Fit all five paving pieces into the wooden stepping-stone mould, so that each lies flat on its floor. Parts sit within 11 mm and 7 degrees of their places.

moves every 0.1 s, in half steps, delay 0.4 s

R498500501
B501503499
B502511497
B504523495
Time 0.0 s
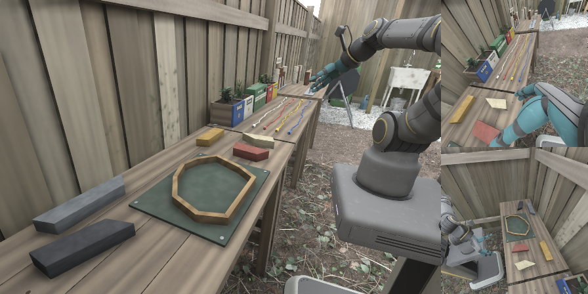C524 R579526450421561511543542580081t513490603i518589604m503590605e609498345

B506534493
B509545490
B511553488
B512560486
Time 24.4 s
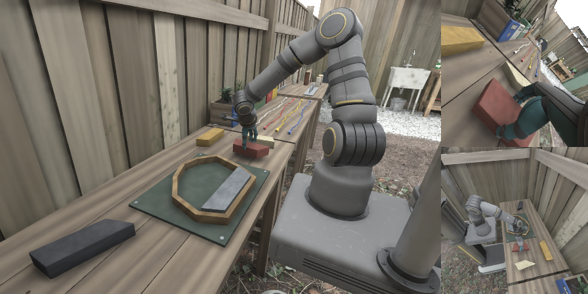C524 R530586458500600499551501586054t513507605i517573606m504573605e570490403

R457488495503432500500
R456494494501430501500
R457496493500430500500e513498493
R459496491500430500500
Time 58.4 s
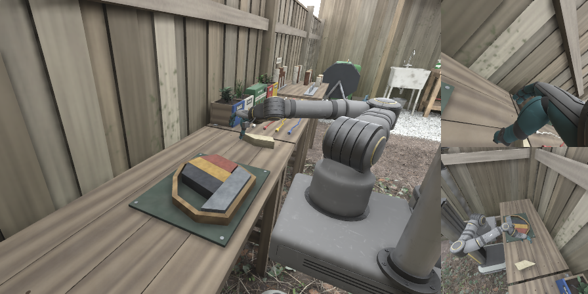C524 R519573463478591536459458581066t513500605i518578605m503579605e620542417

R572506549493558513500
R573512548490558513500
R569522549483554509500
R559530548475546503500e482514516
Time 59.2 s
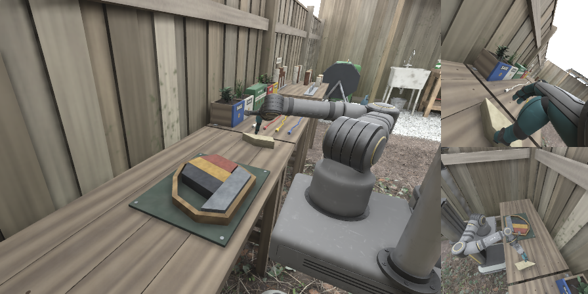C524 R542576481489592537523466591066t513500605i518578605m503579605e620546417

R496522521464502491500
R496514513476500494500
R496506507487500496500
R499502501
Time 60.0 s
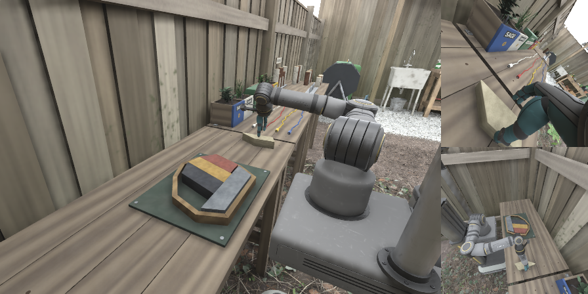C524 R547585488500600501535499594066t513500605i518578605m503579605e609545425

R497502500
R497506500499498501500
R497514500
R497524500e501520499
R497532500e501522499
R497534500t500502500i500497500m500497500
R499526499t500508500i500491500m500491500
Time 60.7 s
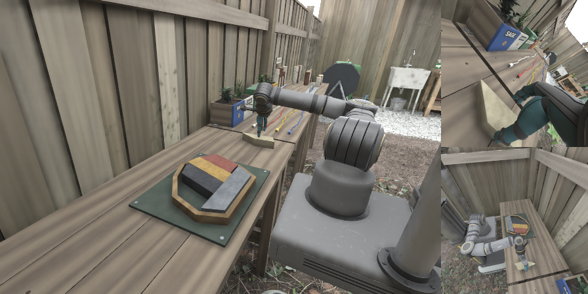C524 R547585488500600501535499594066t513500605i518578605m503579605e609545426

Rt500511500i500487500m500488500
R500506500t500511500i500488500m500488500
Rt500510500i500493500m500489500
Rt500505500i500497500m500499500
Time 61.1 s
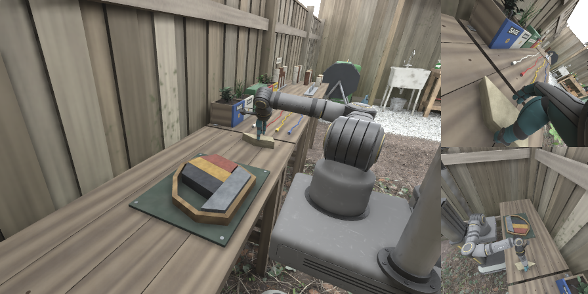C524 R547590488500600500534500594065t513500605i518578605m503579605e609548425

Rt501518498i499490499m500497499
Rt502531494i499482497m500493498
Rt502534492i499480496m500490498
Rt502534491i500478495m500488497
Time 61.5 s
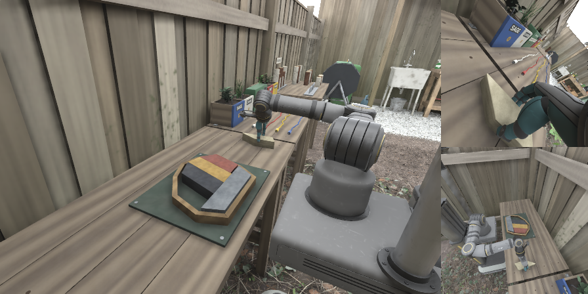C524 R547592488500600500534500594048t513507605i518568605m503568606e609549425

Ri500477495
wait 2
R497494500
R499484499
R497462497
R496438493
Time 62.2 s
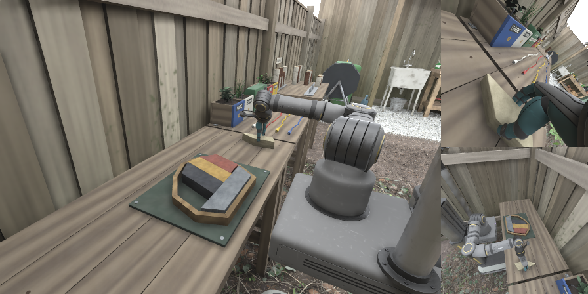C524 R547592488500600500534500594046t513509605i518568605m503568605e609549425

R487420482500502500500e493470504
R475414462500506500500e489462506
R457430435500510500500e482446508
R441452411500512500500e475422506
R429474391500512500500e465400502
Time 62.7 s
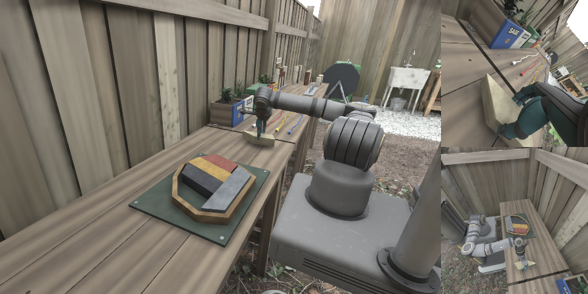C524 R547587488500600500534500594046t513509605i518568605m503568605e609547425

R424490380499514499500e446386498
R422496373499514499500e430378492
R422498370499516499500e413376484
R422498370500516500500e400388477
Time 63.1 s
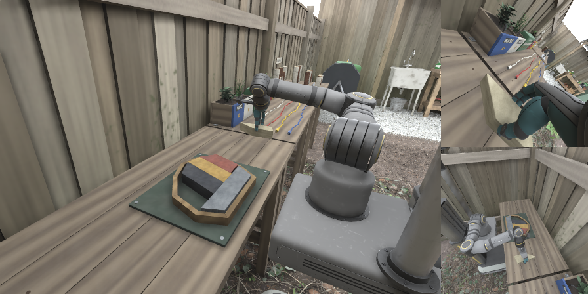C524 R541576479499600500538500592046t513509605i518568605m503568605e607539427

R422498370500516500500e393408476
R419498370500514500500e389432477
R420496372499514499500e385442470
R420496372499514499500e380446458
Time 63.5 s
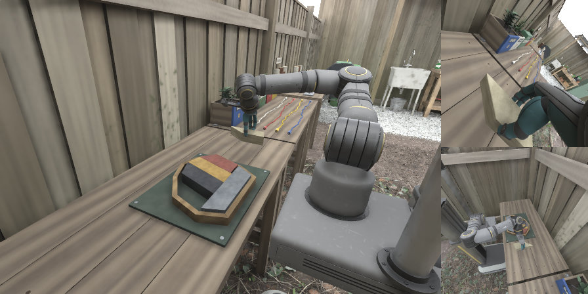C524 R528575459500600500545500589046t513509605i518568605m503568605e596519426

R420496372499516501500e380448444
R419496370499516501500e381458436
R420496372499514501500e384466425
R419496373499514501500e389478422
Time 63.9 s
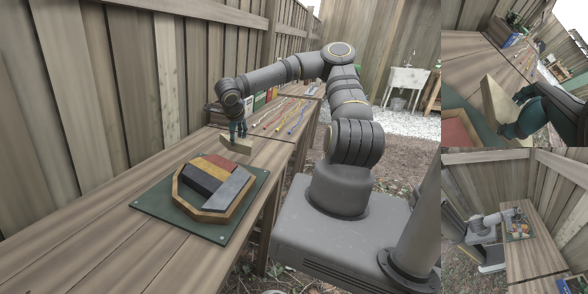C524 R515575437500600501552499585046t513509605i518568605m503568605e578506422

R421496375500514500500e395486416
R422496376500514500500e399498415
R426500380500514500500e409506416
R438504397499512501500e425510423
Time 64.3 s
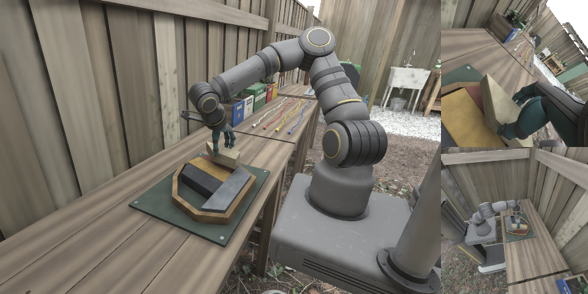C524 R502575416501600500560500580046t513509605i518568605m503568605e558499412

R451508418499510501500e442512434
R468508447e463508451
R482504469e478504468
R493500487
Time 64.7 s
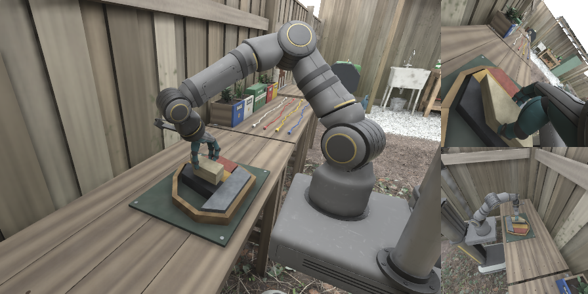C524 R489575395501600500567499575046t513509605i518568605m503568605e541498398

hold
hold
Rt504534491
hold
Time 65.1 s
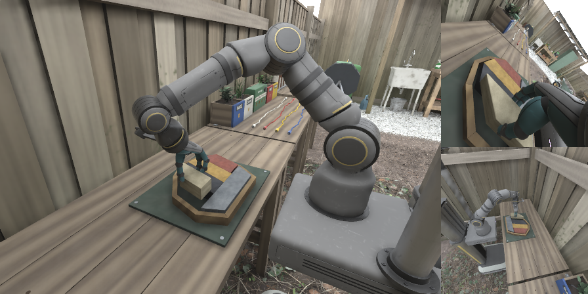C524 R482577384500600500570500571046t513509605i518568605m503568605e533499389

hold
hold
hold
R502496504
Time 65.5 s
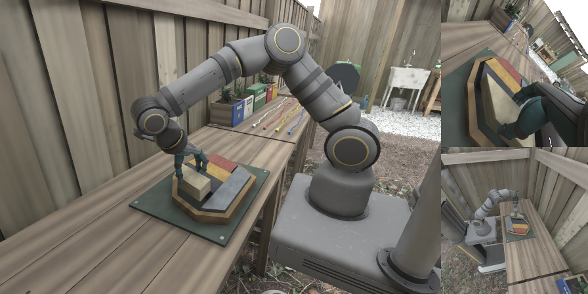C524 R482577383500600500570500572046t513509605i518568605m503568605e532499388

hold
R502496504500502500500
R501496501
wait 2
R503502500499498501500
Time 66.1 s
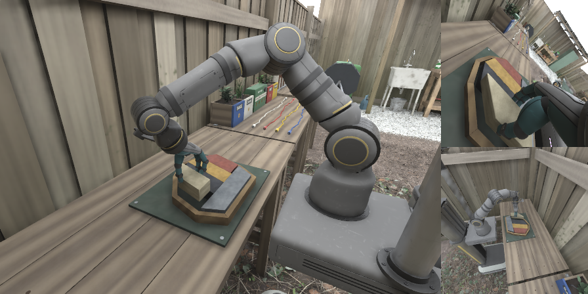C524 R482577383500600500570500572046t514509605i518568605m503568605e533499388

R504510501
R503522500
R501528499t502534491
R498532496
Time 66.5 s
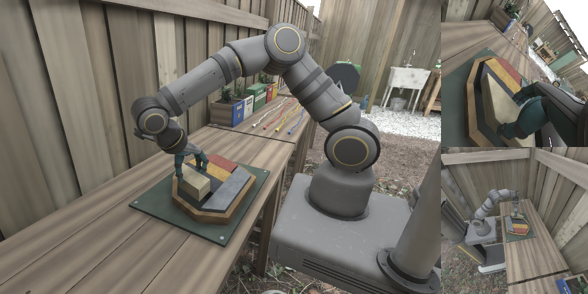C524 R482577383500600500570500571046t514509605i518568605m503568605e532499388

R496534493
R496530493
R497528492
R498520496
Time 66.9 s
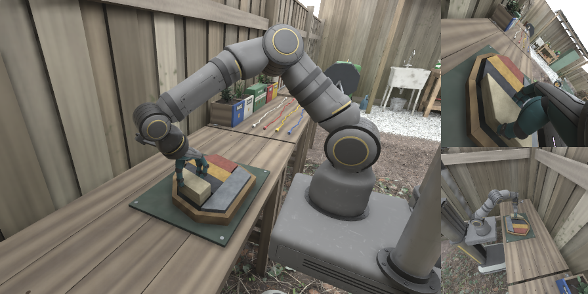C524 R482581383500600499570501572046t514509605i518568605m503568605e532500389

R501516499
R501510501
R500506500
hold
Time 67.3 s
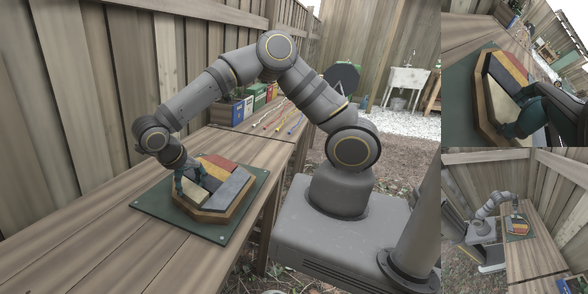C524 R481587382500600499570501572046t514509605i518568605m503568605e529503388

hold
R501496501500500500500
hold
hold
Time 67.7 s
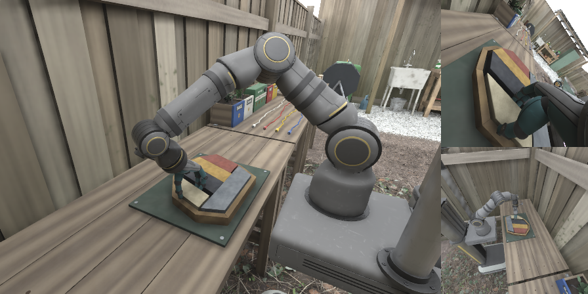C524 R481589382500600500570500572046t514509605i518568605m503568605e528504388

Rt501534491m501488498
R501500501t500529494i499480496m501490498
R500502500499500501500t500513499i499492499m500496499
R500504500499498501500t500499500i500501500m499500500
R499506499497498503500m500501500
Rt501498500i500501500m500502500
Rt500498500i500501500m500503500
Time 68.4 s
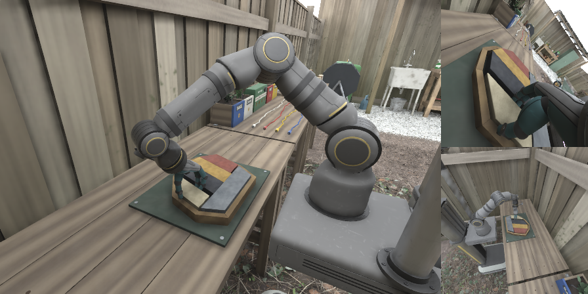C524 R481589382500600500570500571046t513509605i518568605m504568605e528504388

Rt500497500i500502500m500504500
hold
Rt500497500m500504500
R502504504t500496499i500502500m500506500
R502500504t500499499m500506500
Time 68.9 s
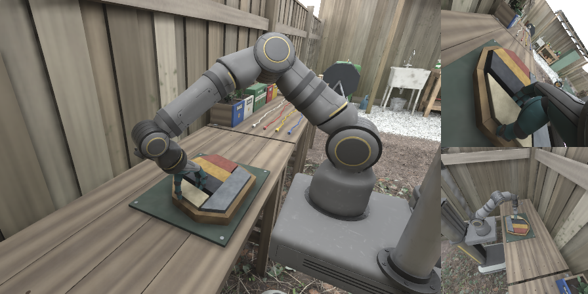C524 R481589381500600500569500572051t514507605i518571605m503570605e528504388

R502492504t499501500m500507500
R503476503t499503500i500499500
R506458506500500503500t499497500i500504500m500513500
R509440511502500504500t500492500i500508500m500516499
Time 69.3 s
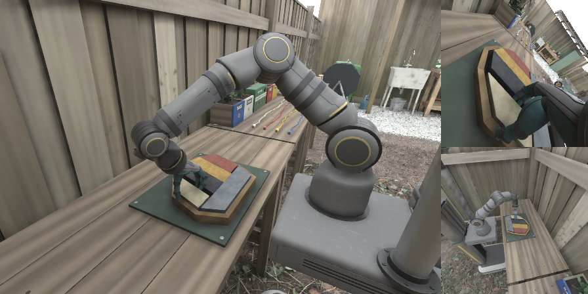C524 R481589381500600500569500572057t513504604i518574605m503571605e528504388

R518428522504500510500m500507500
R529422536508500518500m500499500
R541420550512500525500e596426486
R550420561513500529500
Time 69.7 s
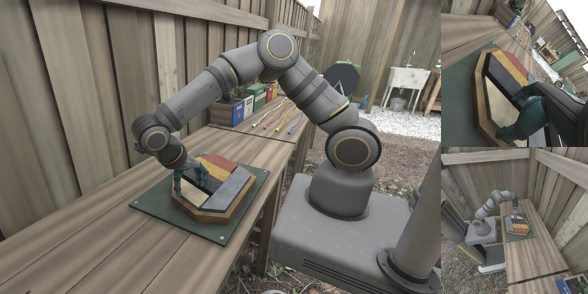C524 R481585381499600499569501572062t513504604i518576605m503581605e529502388

R555426567515500531500
R557434568516500532500
R555448567516500532500
R548464560515500528500
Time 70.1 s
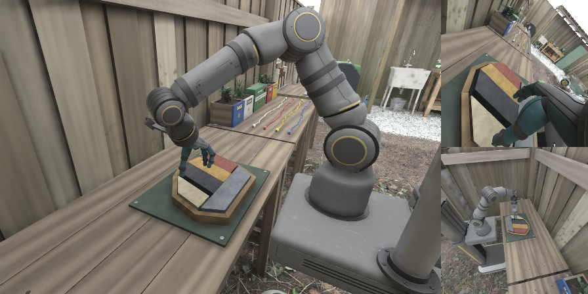C524 R486572388488599504569505572074t513497604i518582605m503583605e540492386

R538480547512500522500
R525490532507502515500
R513496518
hold
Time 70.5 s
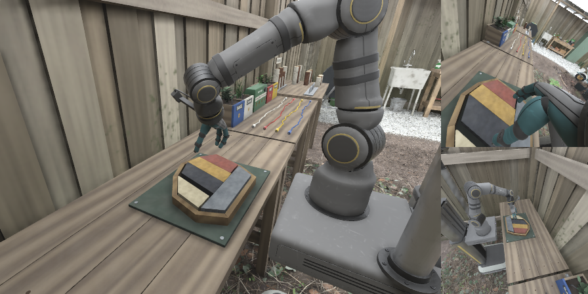C524 R494561399469594512567512573073t513497604i518582605m503583605e561481376

R503500506501500501500
hold
R500500503
R499500501
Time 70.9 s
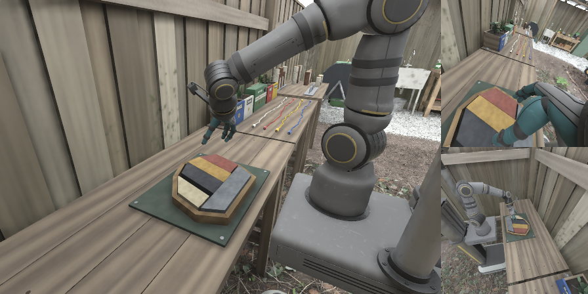C524 R498560404461591517566515573073t513497604i518582605m503583605e570480365

hold
hold
hold
hold
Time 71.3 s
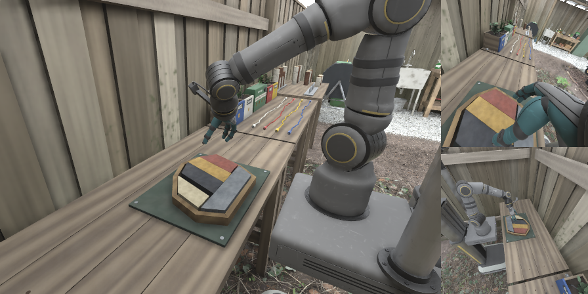C524 R499560404461590517566515573073t513497604i518582605m503583605e571480365

hold
hold
hold
hold
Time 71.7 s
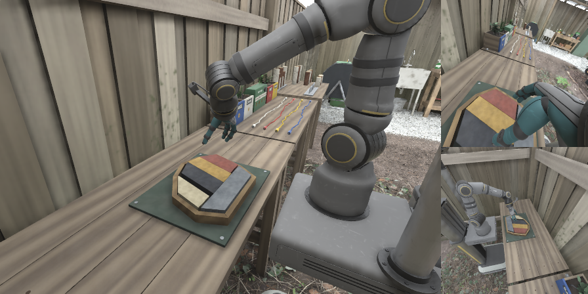C524 R498560404461590517566515573073t513497604i518582605m503583605e570480365

hold
hold
hold
hold
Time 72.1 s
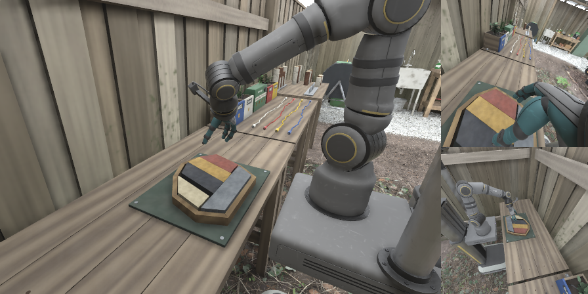C524 R498560404461590517566515573073t513497604i518582605m503583605e570480365

done
